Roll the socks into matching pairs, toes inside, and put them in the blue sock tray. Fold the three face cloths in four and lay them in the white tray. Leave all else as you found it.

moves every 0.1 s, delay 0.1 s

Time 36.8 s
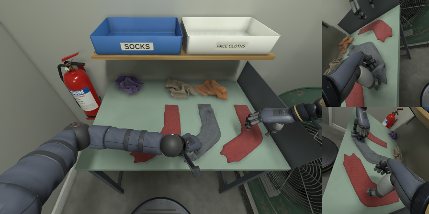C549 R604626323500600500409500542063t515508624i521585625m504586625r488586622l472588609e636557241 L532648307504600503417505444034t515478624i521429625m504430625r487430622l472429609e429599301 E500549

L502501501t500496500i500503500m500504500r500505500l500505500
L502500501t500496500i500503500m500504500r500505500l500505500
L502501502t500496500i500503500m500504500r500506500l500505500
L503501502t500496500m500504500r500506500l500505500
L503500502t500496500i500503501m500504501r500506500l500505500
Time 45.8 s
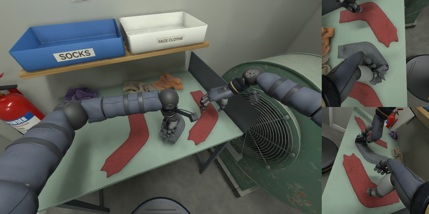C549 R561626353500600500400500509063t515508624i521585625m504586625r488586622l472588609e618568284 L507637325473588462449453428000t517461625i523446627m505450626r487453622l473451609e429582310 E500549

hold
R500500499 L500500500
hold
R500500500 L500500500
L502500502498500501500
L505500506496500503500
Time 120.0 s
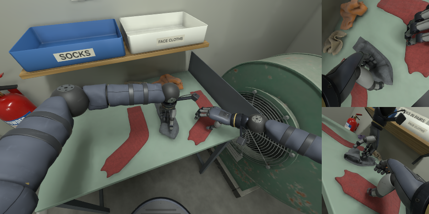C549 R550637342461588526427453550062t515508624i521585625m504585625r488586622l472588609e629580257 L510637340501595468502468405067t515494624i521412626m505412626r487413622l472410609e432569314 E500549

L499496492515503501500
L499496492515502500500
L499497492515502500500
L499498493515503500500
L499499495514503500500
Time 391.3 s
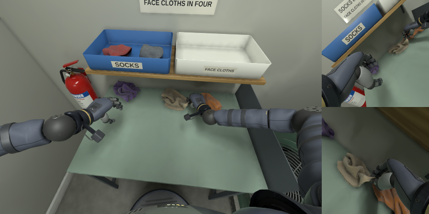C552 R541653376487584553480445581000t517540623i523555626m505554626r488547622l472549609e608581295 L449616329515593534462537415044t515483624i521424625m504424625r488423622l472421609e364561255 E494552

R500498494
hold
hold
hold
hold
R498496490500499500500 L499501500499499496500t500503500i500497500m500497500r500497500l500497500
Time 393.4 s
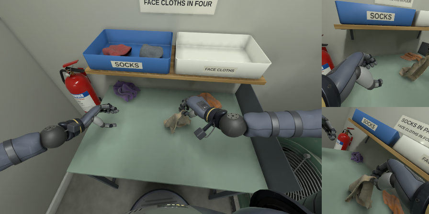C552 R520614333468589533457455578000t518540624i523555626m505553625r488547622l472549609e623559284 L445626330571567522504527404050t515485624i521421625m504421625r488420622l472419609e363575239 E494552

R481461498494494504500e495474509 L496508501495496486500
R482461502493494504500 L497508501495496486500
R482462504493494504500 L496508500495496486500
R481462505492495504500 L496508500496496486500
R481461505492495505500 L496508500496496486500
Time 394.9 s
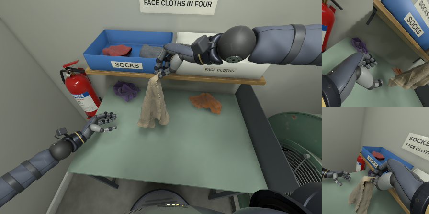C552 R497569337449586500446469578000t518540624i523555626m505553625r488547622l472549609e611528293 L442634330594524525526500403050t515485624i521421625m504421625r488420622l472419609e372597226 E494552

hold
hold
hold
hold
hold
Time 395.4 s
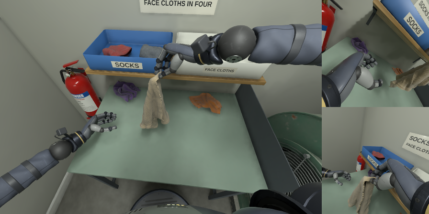C552 R497569337449586499446469578000t518540624i523555626m505553625r488547622l472549609e611528293 L442634330594524525526500403050t515485624i521421625m504421625r488420622l472419609e372597227 E494552

hold
hold
hold
hold
hold
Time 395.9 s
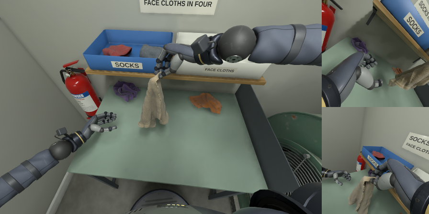C552 R497569337449586499446469578000t518540624i523555626m505553625r488547622l472549609e611528293 L442634330594524525526500403050t515485624i521421625m504421625r488420622l472419609e372597227 E494552

R500500500
hold
hold
hold
hold
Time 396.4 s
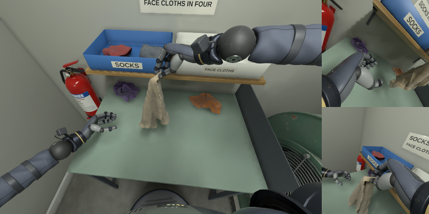C552 R497569337449586499446469578000t518540624i523555626m505553625r488547622l472549609e611528293 L442634330594524525526500403050t515485624i521421625m504421625r488420622l472419609e372597227 E494552

hold
hold
hold
hold
hold
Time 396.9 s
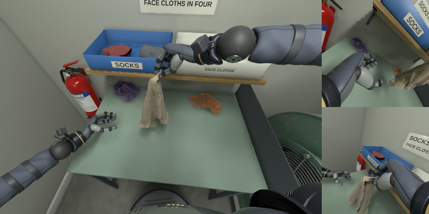C552 R497569337449586499446469578000t518540624i523555626m505553625r488547622l472549609e611528293 L442634330594524525526500403050t515485624i521421625m504421625r488420622l472419609e372597227 E494552

hold
hold
hold
hold
hold
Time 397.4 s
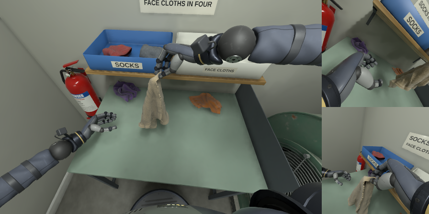C552 R497569337449586499446469578000t518540624i523555626m505553625r488547622l472549609e611528293 L442634330594524525526500403050t515485624i521421625m504421625r488420622l472419609e372597227 E494552

hold
hold
hold
hold
hold
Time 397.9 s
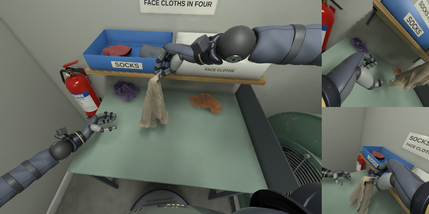C552 R497569337449586499446469578000t518540624i523555626m505553625r488547622l472549609e611528293 L442634330594524525526500403050t515485624i521421625m504421625r488420622l472419609e372597227 E494552

hold
hold
hold
hold
hold
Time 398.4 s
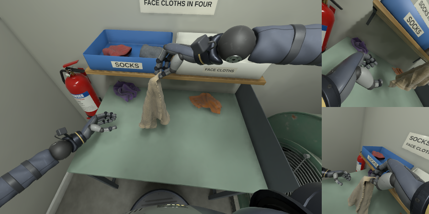C552 R497569337449586499446469578000t518540624i523555626m505553625r488547622l472549609e611528293 L442634330594524525526500403050t515485624i521421625m504421625r488420622l472419609e372597227 E494552

hold
hold
hold
hold
hold
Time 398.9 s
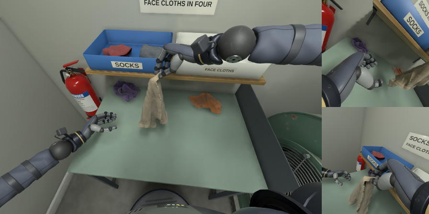C552 R497569337449586499446469578000t518540624i523555626m505553625r488547622l472549609e611528293 L442634330594524525526500403050t515485624i521421625m504421625r488420622l472419609e372597227 E494552

hold
hold
hold
hold
hold
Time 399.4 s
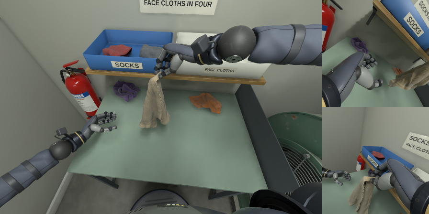C552 R497569337449586499446469578000t518540624i523555626m505553625r488547622l472549609e611528293 L442634330594524525526500403050t515485624i521421625m504421625r488420622l472419609e372597227 E494552

hold
hold
hold
hold
hold
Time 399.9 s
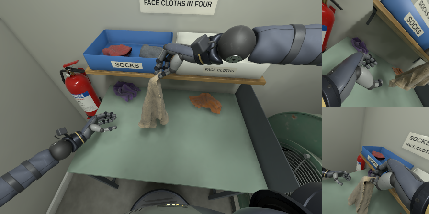C552 R497569337449586499446469578000t518540624i523555626m505553625r488547622l472549609e611528293 L442634330594524525526500403050t515485624i521421625m504421625r488420622l472419609e372597227 E494552

hold
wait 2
Le498497502
Le496494505
Le495492506
L500499500e495492506
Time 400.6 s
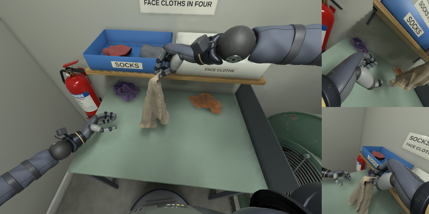C552 R497569337449586499446469578000t518540624i523555626m505553625r488547622l472549609e611528293 L442633330594524525526500403050t515485624i521421625m504421625r488420622l472419609e371595228 E494552

Le495491507
Le495491507
Le495491508
Le495490508
Le496490509
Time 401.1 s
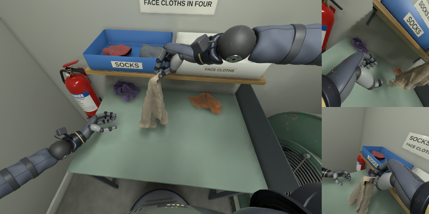C552 R497569337449586499446469578000t518540624i523555626m505553625r488547622l472549609e611528293 L442633330594524525526500403050t515485624i521421625m504421625r488420622l472419609e368590232 E494552

Le496490509
Le496489510
Le496488511
Le496488512
L500500499t500496500i500503500m500503500r500503500l500503500e496489510
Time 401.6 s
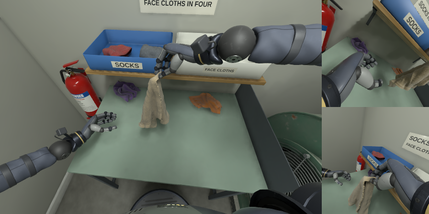C552 R497569337449586499446469578000t518540624i523555626m505553625r488547622l472549609e611528293 L442633330594524525526500403050t515485624i521421625m504421625r488420622l472419609e366585237 E494552

R499500500500501500500 L502497494500497500500t500494500i500505500m500505500r500505500l500505500e498495498
R498499500500503500500 L504493488500493500500i500505500m500505500r500505500e500503484
R497500499500503500500 L507491483500490500500t500496500i500505500m500505500r500505500l500505500e501507475
R496500498500504500500 L508489480501488500500i500502500m500501500r500504500
R495500499500504500500 L510488480501487500500t500500501i500502500m500502500r500502500l500501500
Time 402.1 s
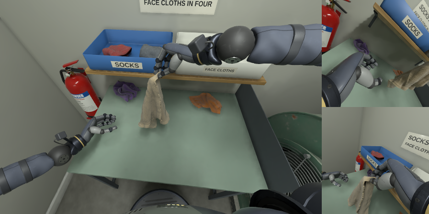C552 R496569337449586501449469580000t518540624i523555626m505553625r488547622l472549609e610529294 L444630325590524535536500407038t515479624i521427625m504427625r488426622l472425609e365585230 E494552

R495500500500505500500 L511489480500485501500t500495499i500503499m500502499r500501500l500501500e501504485
R495500501500505500500 L513490481499484501500t501484497i500509499m500505499e503508489
R495500500500505500500 L515490483499483501500t500499500i500501500m500501500
R495499500500505500500 L516490487500483501500i500498501
R495500500500506500500 L518491491500484500500
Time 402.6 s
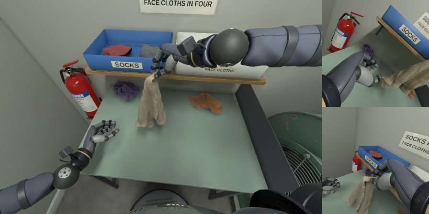C552 R493569337450586506458469585000t518540624i523555626m505553625r488547622l472549609e607529297 L450624316574526562564500423029t515474624i521431625m504429625r488428622l472426609e368591225 E494552

R495500500500505500500 L519492494500484500500
R494500500500505500500 L520492496500483500500
R494500501500505500500 L522492496500483500500
R495500500500505500500 L523492496500484500500
R495499500500505500500 L524492496500484500500
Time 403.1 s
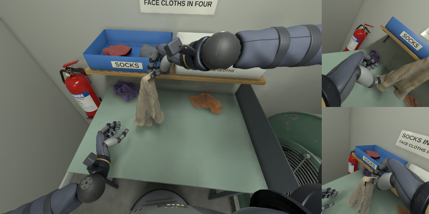C552 R491569337450586510465469589000t517540624i523555626m505553625r488547622l472549609e603528301 L459620314555526580582500443034t515477624i521429626m504429625r488428622l472426609e387615225 E494552

R495499500500505500500e491495505 L525493496500483500500
R495500500501505500500e491495505 L526495496500483500500
R496500500500505500500 L527496497500483500500
R496500499500504500500 L528497500500484500500
R497500500500503500500 L530499506500485500500
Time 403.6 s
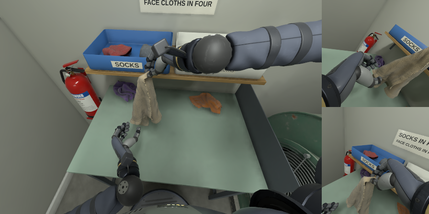C552 R488569338451586515473469591000t517540624i523555626m505553625r488547622l472549609e598526304 L472617313528526592596500471034t515477624i521429626m504429625r488428622l472426609e420633226 E494552

R498501500500502500500 L528500511501486500500e556509516
R499500500500502500500 L523500513501489500500e542504517
L515500511500494500500
L506500505
L501500501
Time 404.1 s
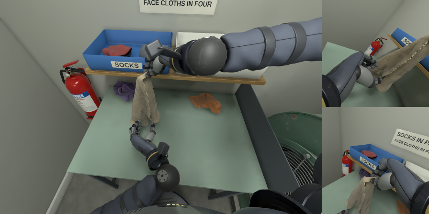C552 R487569338452586517476469592000t517540624i523555626m505553625r488547622l472549609e597526304 L483617318509526596600500490034t515477625i521429626m504429625r488428622l472426609e440635233 E494552

L499500499500500499500
R500500500
hold
hold
L500500500
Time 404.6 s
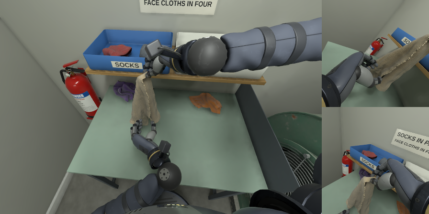C552 R487569338452586517476469592000t517540624i523555626m505553625r488547622l472549609e597526304 L483617318510526596600500490034t515477625i521429626m504429625r488428622l472426609e440635233 E494552

L500500500
hold
hold
hold
L502500503500499500500t500496500i500505500m500503500r500503500l500503500
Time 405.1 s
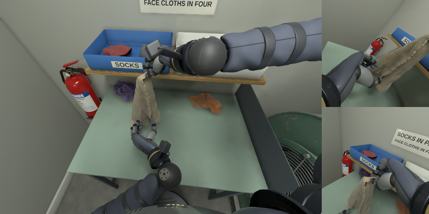C552 R487569338452586517476469592000t517540624i523555626m505553625r488547622l472549609e597526304 L483617318510526596600500490034t515477625i521429626m504429625r488428622l472426609e440635233 E494552

L503500505500498500500t500494500i500506500m500505500r500505500l500505500
L504500508500496500500i500506500r500505500l500505500
L504500510500496500500t500499500i500502500m500502500r500505500l500504500
L504501512500495500500t501494499i500505499m500501500e511499514
L503501512500495500500t500499500i500501500m500502500e509498518
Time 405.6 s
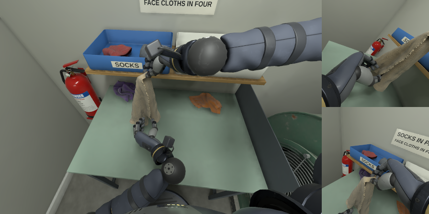C552 R487569338452586517476469592000t517540624i523555626m505553625r488547622l472549609e597526304 L484617323503526597600500497022t515472624i521436626m504434625r488435622l472432609e446635237 E494552

L502501512500495500500t500495499i500503499m500501500e508497519
L501501511500494500500t500501500i500498500m500502500e507496517
L500501509500495500500m500501500e505496516
L500501507500497500500e502497513
Le500499507
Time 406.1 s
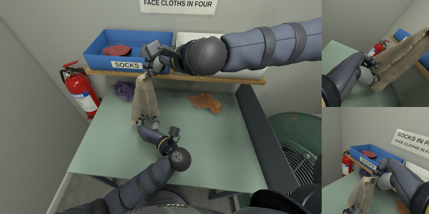C552 R487569338452586517476469592000t517540624i523555626m505553625r488547622l472549609e597526304 L485618328495525597600500505019t515470624i521436625m504436625r488435622l472433609e449633246 E494552

hold
hold
hold
hold
hold
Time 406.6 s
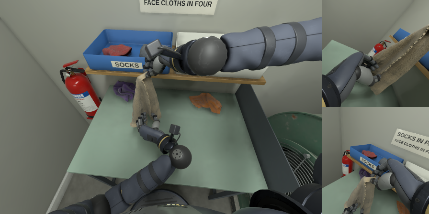C552 R487569338452586517476469592000t517540624i523555626m505553625r488547622l472549609e597526304 L485618328495526597600500506020t515470624i521435625m504436625r488435622l472433609e449633246 E494552

hold
hold
hold
hold
hold
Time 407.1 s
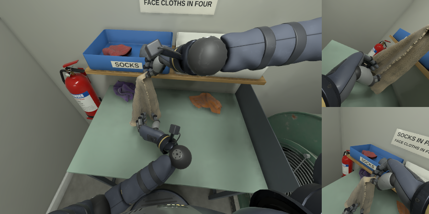C552 R487569338452586517476469592000t517540624i523555626m505553625r488547622l472549609e597526304 L485618328495526597600500506020t515470624i521435625m504436625r488435622l472433609e449633246 E494552

hold
hold
hold
hold
hold
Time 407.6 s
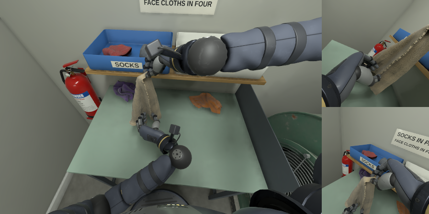C552 R487569338452586517476469592000t517540624i523555626m505553625r488547622l472549609e597526304 L485618328495526597600500506020t515470624i521435625m504436625r488435622l472433609e449633246 E494552

hold
hold
hold
hold
hold
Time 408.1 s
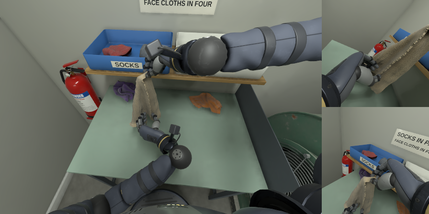C552 R487569338452586517476469592000t517540624i523555626m505553625r488547622l472549609e597526304 L485618328495526597600500506020t515470624i521435625m504436625r488435622l472433609e448633246 E494552

hold
hold
hold
hold
hold
